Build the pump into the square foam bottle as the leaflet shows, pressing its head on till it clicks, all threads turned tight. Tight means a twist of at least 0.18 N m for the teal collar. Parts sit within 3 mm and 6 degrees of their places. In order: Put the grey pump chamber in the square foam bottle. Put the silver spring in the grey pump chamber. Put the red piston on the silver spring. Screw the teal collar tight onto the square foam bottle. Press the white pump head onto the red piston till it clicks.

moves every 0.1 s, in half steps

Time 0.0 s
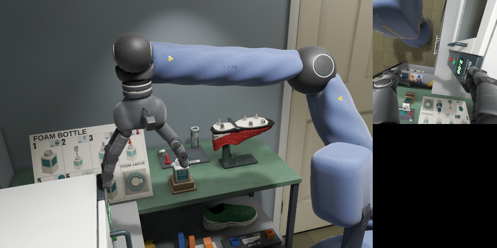C525 R472600411500600499406500467152t500408677i515590678m485590678e574559449

R501498498t500501500i500499500m500499500
R506492509t500509500i500491500m500491500e510494500
R514484525t500512500i500488500m500488500e528484496
R523474539t500511499i500489499m500489499e544476490
R527472545t500508499i500490499m500490499e551474485
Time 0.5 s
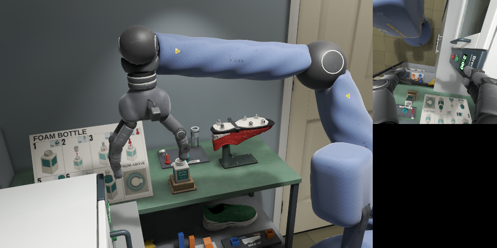C525 R475597417500600499406500467133t500421677i515577678m485577678e579556447

R519478534t500506500i500489500m500489500e538480486
Rt500506500i500488500m500488500
Rt500506500i500488500m500488500
Rt500507500i500488500m500488500
Rt500508500i500488500m500488500
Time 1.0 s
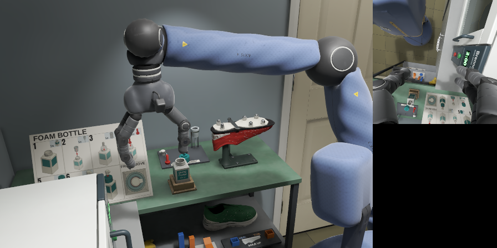C525 R477595421500600499406500467105t500431677i515559678m485559678e584553445

Rt500509500i500488500m500488500
Rt500509500i500488500m500488500
R501496496t500509500i500488500m500488500
Rt500510500i500488500m500488500
Rt500510500i500495500m500495500
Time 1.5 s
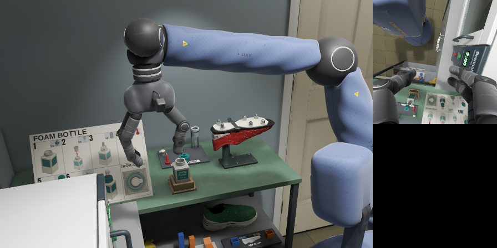C525 R477595420500600499406499467072t500446677i515541678m485541678e584553445

Rt500510500i500495500m500495500
Rt500512500
Rt500501500i500498500m500498500
Rt500512498i500489498m500489498
Rt500505500i500499500m500499500
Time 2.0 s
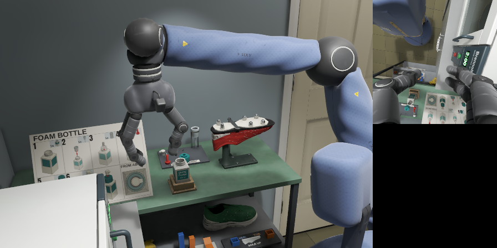C525 R477595420500600499406499467057t500456676i515536678m485536678e584553445

R502492497t500513498i500493499m500493499
R502484497t500500501i500505501m500505501e500486500
R501474498e498474499
R500466497e497464500
R500460497t500498500e498462503
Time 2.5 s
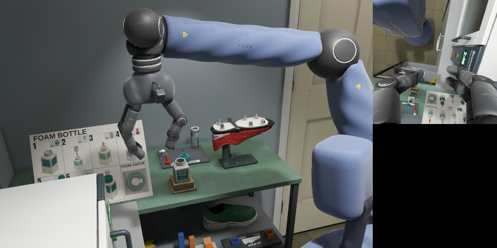C525 R477589420500600499406499467053t500462677i515537678m485537678e585548445

R501452498e499458504
R501444498e500458507
R500446497e501458506
R500452497e500458503
R500456497e499458502
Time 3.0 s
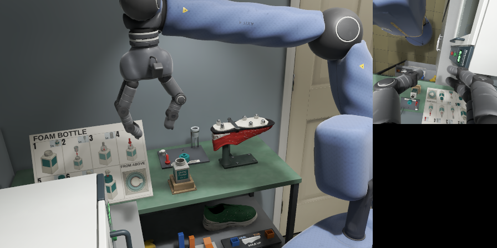C525 R477576420500600499406500467054t500461677i515537678m485537678e585537446

R501456498e499458502
R502456497e499458504
R501456496e499458502
R500456497e499458502
R500458497e499458502
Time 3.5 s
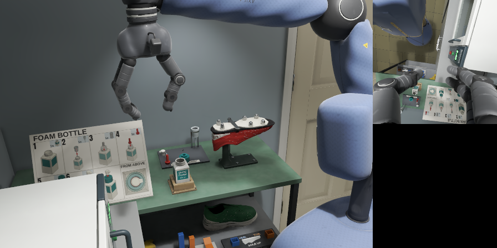C525 R477564420500600499406499467054t500461677i515537678m485537678e585525446

R501454498e499458504
R501456498e499458502
R500456497e499458502
R501458496e499458502
R501456496e498458503
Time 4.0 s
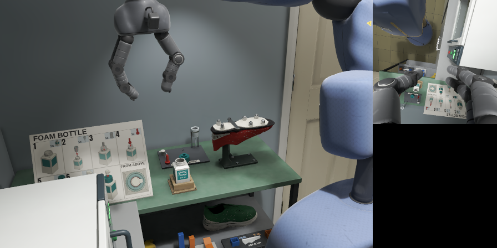C525 R477553420500600499406499467054t500461677i515537678m485537678e585514446

R501454498e498458503
R501454498e499458502
R500456497e499458502
R501456496e498458503
R500454497e499458504
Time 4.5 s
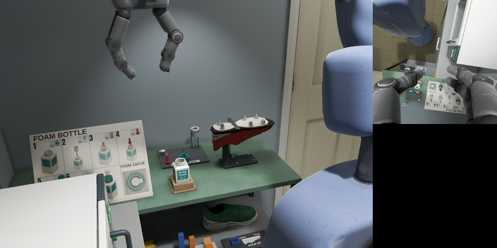C525 R477543420500600499406499467054t500461677i515537678m485537678e585502446

R501454498e499458502
R501456498e499458502
R501456496e499458502
R501460496e497460500
R500468497e497460500
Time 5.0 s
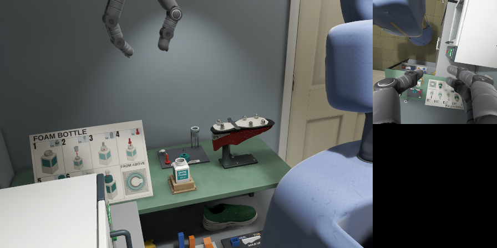C525 R477531420500600499406499467054t500461677i515537678m485537678e585491446

R500476497e496466499
R500484497e497480500
hold
hold
hold
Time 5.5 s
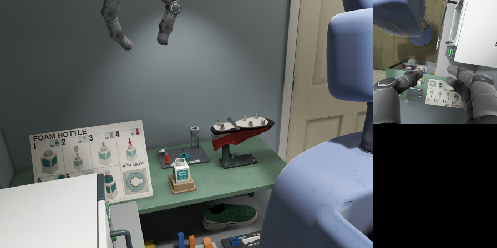C525 R477529420500600499406500467054t500461677i515537678m485537678e584486445

B505500500
B517500500
B530500501
B540500501
B547500501
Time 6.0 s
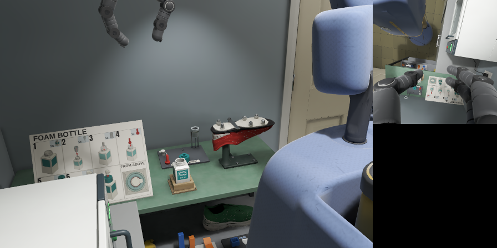C525 R473528433500600499406499467054t500461677i515537678m485537678e581486456

B549500501
B545500501
B537500501
B526500501
B512500500
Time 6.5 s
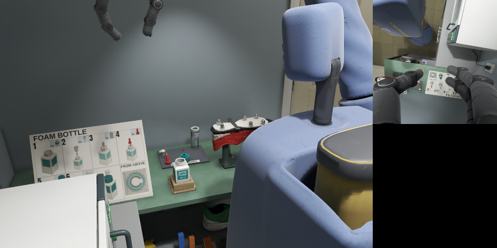C525 R466529451500600499406499467054t500461677i515537678m485537678e574486475

R503498492
hold
hold
hold
hold
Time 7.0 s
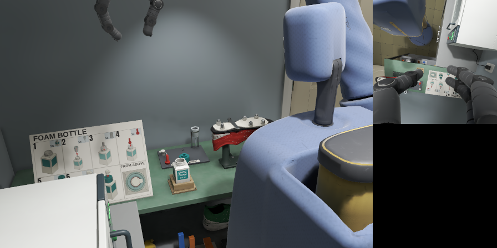C525 R466529451500600499406499467054t500461677i515537678m485537678e573486476

hold
hold
R501498496 E500501
E497517
E491545
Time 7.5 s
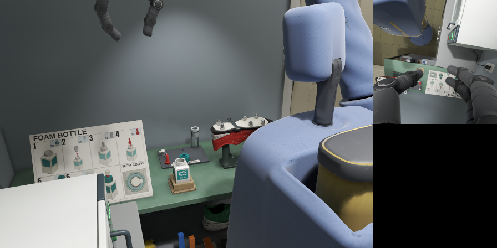C525 R466529451500600499406499467054t500461677i515537678m485537678e573486476

E485578
E481599
E481600
E485578
hold
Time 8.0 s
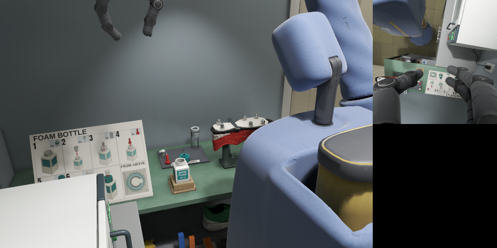C525 R466529451500600499406499467054t500461677i515537678m485537678e573486476

hold
hold
hold
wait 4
R502498497500502500500
R501500498498506499500
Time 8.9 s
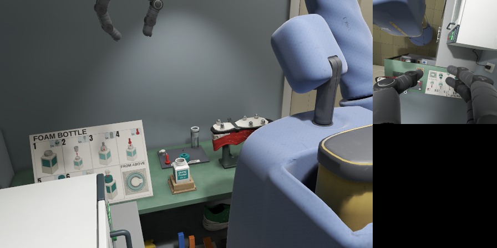C525 R466529451500600499406499467054t500461677i515537678m485537678e573486476

R501500498497512498500
R502500501495518497500
R502502501495524497500
R502502501493528496500
R502502501492534493500
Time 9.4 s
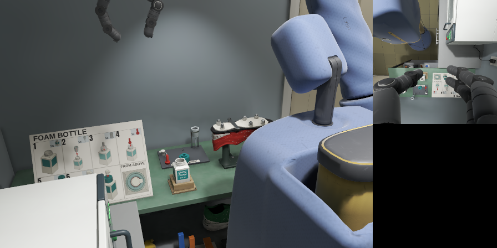C525 R467529451502600495401501484054t500461677i515537678m485537678e574486477

R502504504491540492500e504506524
R499504506491544492500
R498506508491548492500
R496506507489554491500
R495506509488560488500e509508528
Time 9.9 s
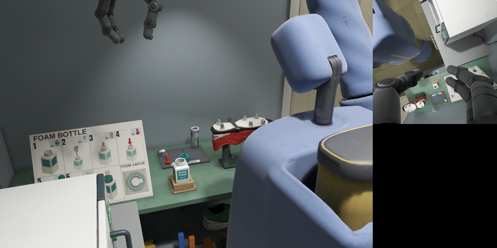C525 R466531453506599485403509521054t500461677i515537678m485537678e577487482

R491506511488564486500
R487508518488566486500
R484510519486570485500
R483512520487574483500
R482514526487578478500
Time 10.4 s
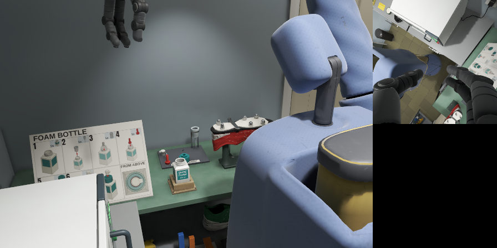C525 R463534458506594468440529574054t500461677i515537678m485537678e579489489

R478514533487582478500
R472518539487584476500
R472520544487586476500
R470524550488588474500
R471526557487590471500
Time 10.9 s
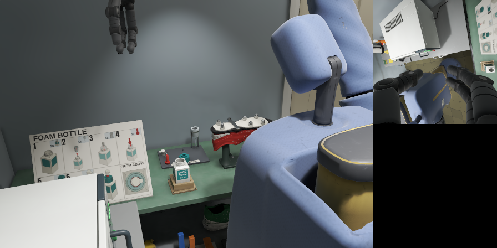C525 R455539469497589454516546587054t500461677i515537678m485537678e584492498

R471532564485592470500
R473538572486592468500
R476542579487594467500
R478544583487594467500
R483550590486594466500
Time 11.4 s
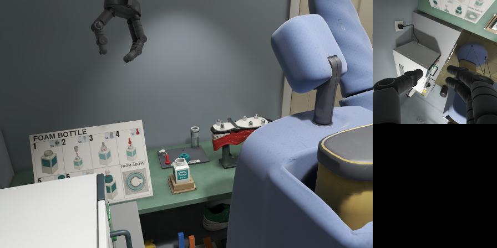C525 R448550489483585449586538535054t500461677i515537678m485537678e588496508

R489556596486594466500e517512526
R494560599486594466500e516510524
R502562602488594465500e518512525
R511566602488592465500e518516529
R520568603488590465500
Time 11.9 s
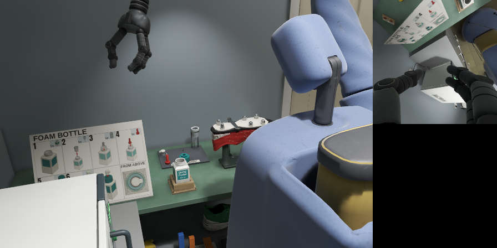C525 R447565514471585456591510459054t500461677i515537678m485537678e593500517

R528570605489588468500
R534572602491586469500
R542572597492586467500
R549570593492584467500
R557568588494580471500
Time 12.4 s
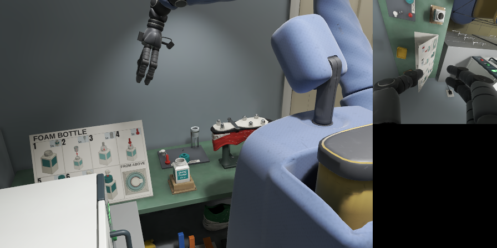C525 R458586545468590472525480405054t500461677i515537678m485537678e598505524

R562566584496576472500
R565562578498572473500
R567560571498568473500
R570556563499564474500
R570550558501560475500e503516518
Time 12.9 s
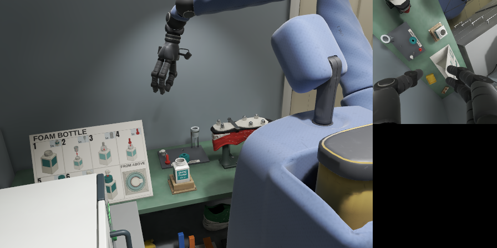C525 R476604566477596486457477412054t500461677i515537678m485537678e603509530

R569544553502556478500
R567540545502552480500
R563536538504548481500
R558530532504544481500
R554526527503538483500
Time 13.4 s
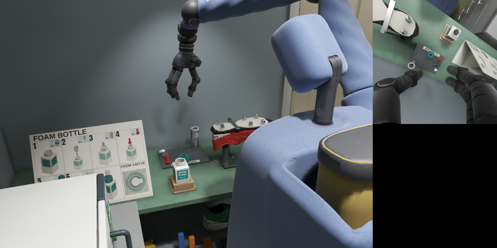C525 R494615579489599495419488442054t500461677i515537678m485537678e606512534

R548522522504532486500e499512513
R543516518504528489500e501514514
R536514514503524490500
R527510509502518492500
R519506507502512492500
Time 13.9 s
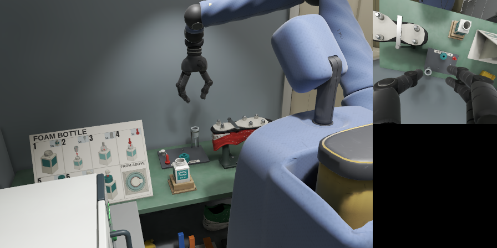C525 R506620584498600499407497464054t500461677i515537678m485537678e608514536

R511504502501508494500
R505502499
hold
hold
hold
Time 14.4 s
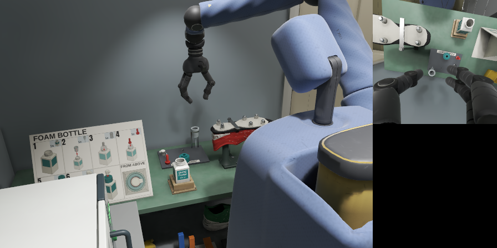C525 R508621585500600500406500467054t500461677i515537678m485537678e607514536

hold
hold
hold
R495496497
hold
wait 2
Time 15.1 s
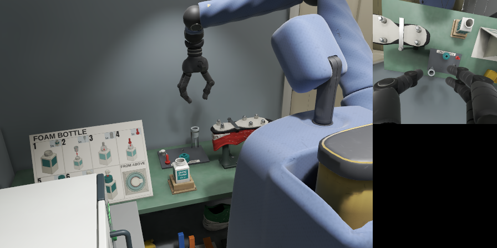C525 R507621585500600500406500467054t500461677i515537678m485537678e606514536

R497526512
R494554529502500501500
R490578543
R490586548
R489592545e474558543
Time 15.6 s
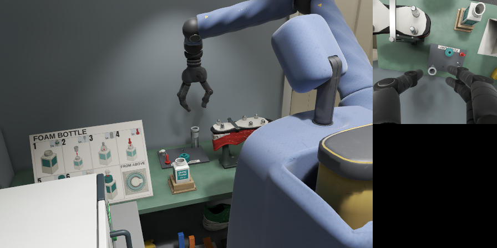C525 R506633592500600500406500467054t500461677i515537678m485537678e603523544

R489588545e475556538
R492572537e479548532
R492554528
R496528514
hold
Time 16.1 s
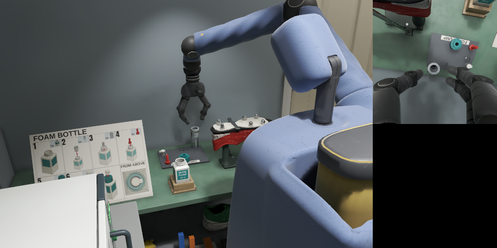C525 R504653603500600500406500467054t500461677i515537678m485537678e598533551

hold
hold
hold
hold
R504520498
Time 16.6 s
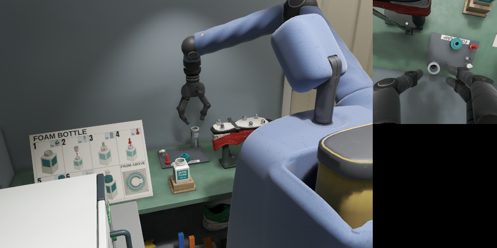C525 R504653603500600500406500467054t500461677i515537678m485537678e598533551

R505540499
R504550498
R501542498
R499524497e503530518
R499506497e502520513
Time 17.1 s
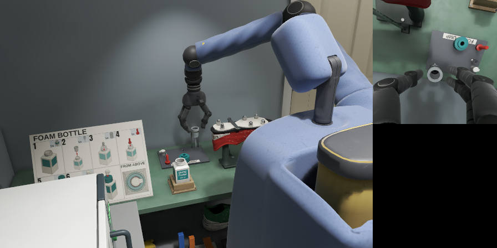C525 R505664603500600500406500467054t500461677i515537678m485537678e599540555

Re500510504
hold
hold
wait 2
Rt500505500i500495500m500495500
hold
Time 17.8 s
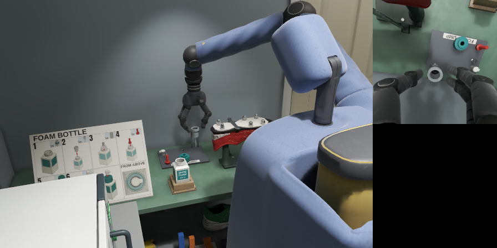C525 R505664603500600500406500467054t500461677i515537678m485537678e599541555

Rt500505500i500495500m500495500
Rt500505500i500495500m500495500
Rt500505500i500495500m500495500
Rt500505500i500495500m500495500
Rt500505500i500495500m500495500
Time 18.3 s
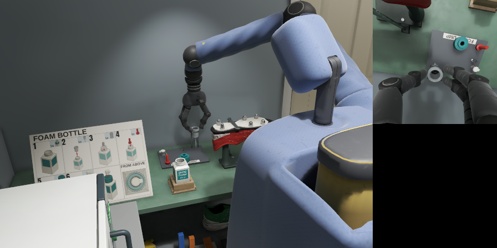C525 R505664603500600500406500467036t500470677i515528678m485528678e599541555

Rt500505500i500495500m500495500
Rt500505500i500495500m500495500
Rt500499500i500495500m500500499
Rt500499500i500495500
Ri500495500
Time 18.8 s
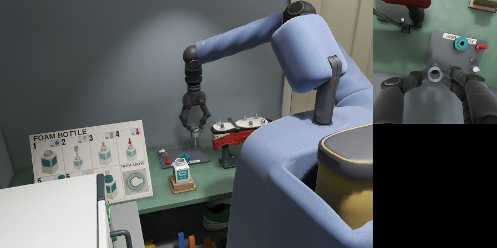C525 R505664603500600500406500467029t500472677i515522678m485526678e599540555

Rt500502499i500499499
Rt500507498i500497499m500496500
Rt500510497i500495498m500494499
Rt500508498
Rt500504499i500497499m500497499
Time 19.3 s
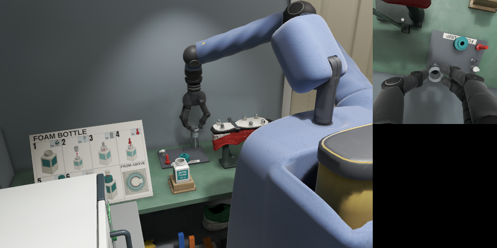C525 R505664603500600500406500467026t500475676i515520678m485525678e599540555

hold
Rt500503499
Rm500496499
hold
R499482497
R499450497
R499418497t500503499i500497499
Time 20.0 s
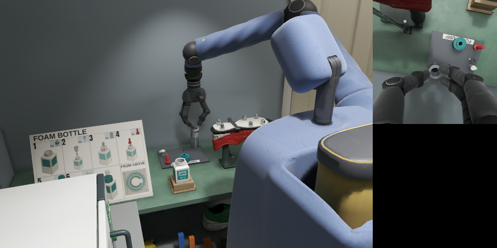C525 R505657603500600500406500467020t500478675i515518677m485522677e600538554

R500396496t500503500m500498500e498452468
R499390495t500500501i500499501m500499501e492446463
R499386495t500501501i500498501m500498501e489448461
R493402477t500502501i500497501m500497501e493458465
R486428442500500500500t500503501i500496501m500496501e501464471
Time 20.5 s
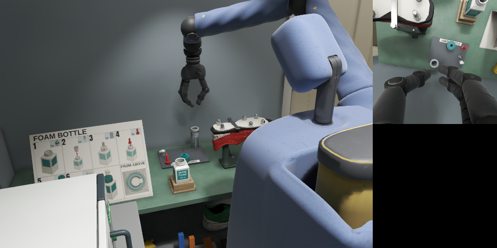C525 R504631600499600501406499467015t500480676i515515678m485519678e601524545

R487462443t500504500i500496500m500495500
R494486471t500505500i500495500m500495500
Rt500505500i500494500m500494500
Rt500504500i500495500m500495500
R499496497t500504500i500496500m500494500
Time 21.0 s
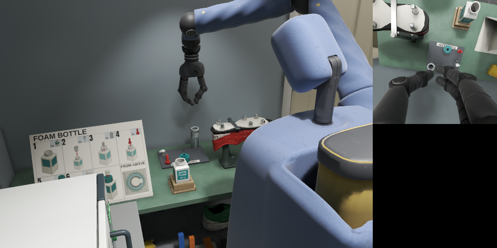C525 R503628594499600500406499467001t500487676i515508678m485512678e601521542

R501502498t500491500i500513500m500508500
R501518505t500482500i500522500m500518500
R501534514t500475500i500528500m500526500
R500538519
R501536517
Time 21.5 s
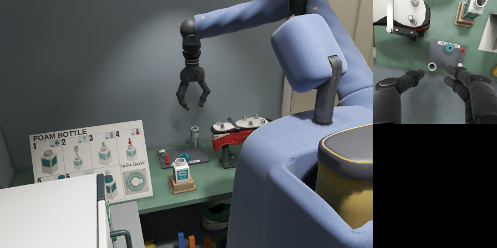C525 R504635598500600500406500467050t500463677i515535678m485535678e601525545

R502532515
R503532514
R501536514
R501536514e489522514
R502538513
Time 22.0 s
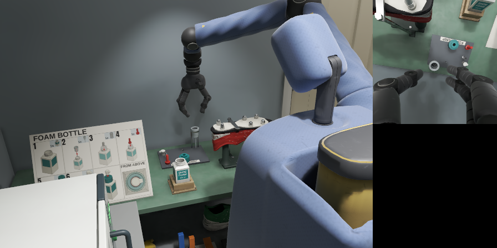C525 R505645602500600500406500467054t500461677i515537678m485538678e600530549

R502538508500500500500
R500538504
R499536502
R500538500501500498500
R499528497
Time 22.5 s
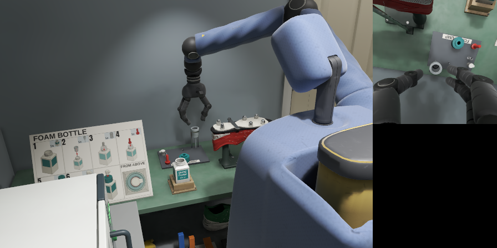C525 R505654604500600500406500467054t500461677i515537678m485538678e599536553

hold
R499500497
hold
R499498497
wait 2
R499516497
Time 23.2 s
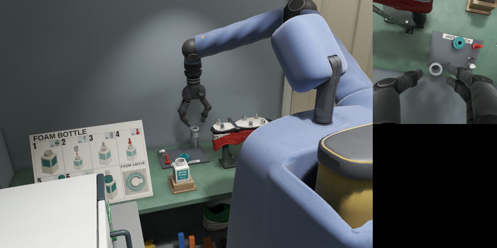C525 R505656604500600500406500467054t500461677i515537678m485538678e599537553

R498536496
R499544497e493528515
R499536497e496522511
R500520496e497516510
Re497510505
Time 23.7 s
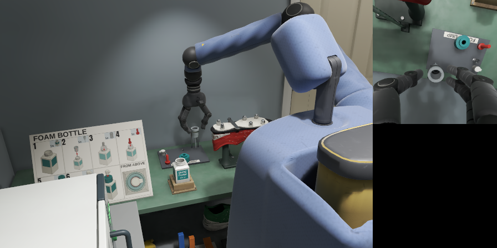C525 R505666604500600500406500467054t500461677i515537678m485538678e599542556

hold
hold
hold
hold
Rt500505500i500494500m500494500
hold
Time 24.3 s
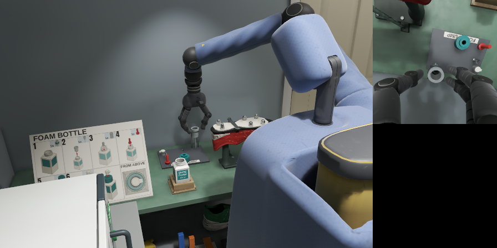C525 R505666603500600500406500467049t500463677i515535678m485535678e599542556

Rt500505500i500494500m500494500
Rt500505500i500494500m500494500
Rt500505500i500494500m500494500
Rt500505500i500494500m500494500
Rt500505500i500494500m500494500
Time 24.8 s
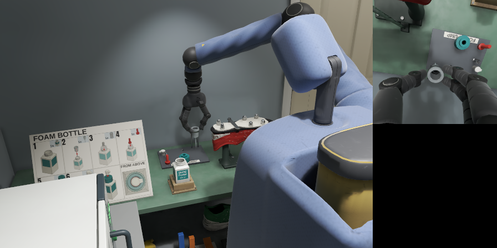C525 R505666603500600500406500467033t500471676i515526678m485527679e599542556

Rt500505500i500494500m500498500
Rt500501500i500499499
Rt500505498i500495498m500494498
Rt500510497i500491497m500490497
Rt500514495i500488496m500487496
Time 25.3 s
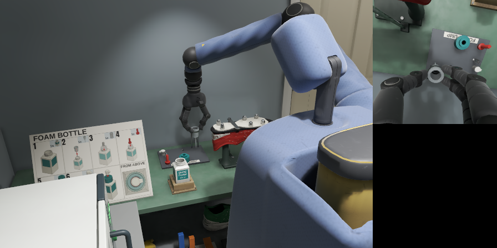C525 R505666603500600500406500467028t500474676i515524678m485525678e599542556

hold
Rt500513496i500488497m500487496
Rt500513496
hold
Ri500488496
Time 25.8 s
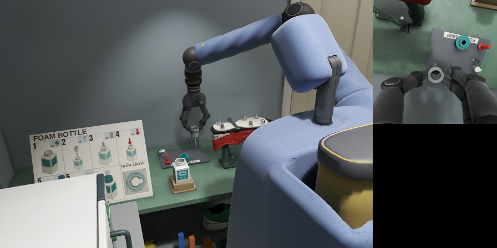C525 R505665603500600500406500467027t500474676i515524678m485525678e599542556

R498480499
R498450499
R498418496
R499396495e498452468
R499386495e492446463
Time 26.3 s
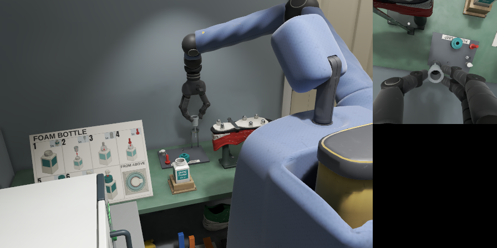C525 R505648603500600500406500467027t500474676i515523678m485524678e600534552

R498384496e489448461
R493402477e491456464
R487430443e500464469
R480460413e507476481
R478486396499500502500e512486491
